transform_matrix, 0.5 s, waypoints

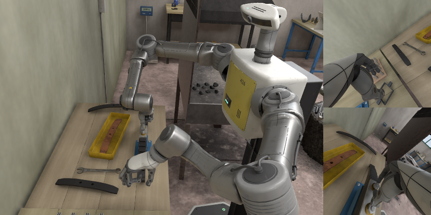R 457 -253 148, -1 1 -100, -32 -95 -1, 11, tips 17 31 122, 18 70 123, 7 47 80, -11 43 71. L 542 196 233, 0 0 -100, -98 18 0, 50, tips 13 -17 134, 26 -84 135, 7 -84 135, -11 -44 72. Base. Camera 623 850 939, -19 -83 -52, -98 19 5
right matrix: 0.948 -0.319 -0.006 0.457 -0.319 -0.948 0.012 -0.253 -0.009 -0.009 -1.000 0.148; gripper: 0.011; thumb: 0.017 0.031 0.122; index: 0.018 0.070 0.123; middle: 0.007 0.047 0.080; ring: -0.011 0.043 0.071
left matrix: -0.178 -0.984 -0.001 0.542 -0.984 0.178 -0.001 0.196 0.001 0.001 -1.000 0.233; gripper: 0.050; thumb: 0.013 -0.017 0.134; index: 0.026 -0.084 0.135; middle: 0.007 -0.084 0.135; ring: -0.011 -0.044 0.072
base: 0.000 0.000 0.000

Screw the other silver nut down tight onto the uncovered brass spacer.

right matrix: 0.640 0.769 0.002 0.458 0.769 -0.640 -0.001 -0.256 0.000 0.003 -1.000 0.149; thumb: 0.017 0.031 0.123; middle: 0.007 0.047 0.079; ring: -0.011 0.043 0.070
left matrix: -0.178 -0.984 0.000 0.542 -0.984 0.178 0.001 0.195 -0.001 0.001 -1.000 0.233; middle: 0.007 -0.085 0.135
base: 0.000 0.000 0.001
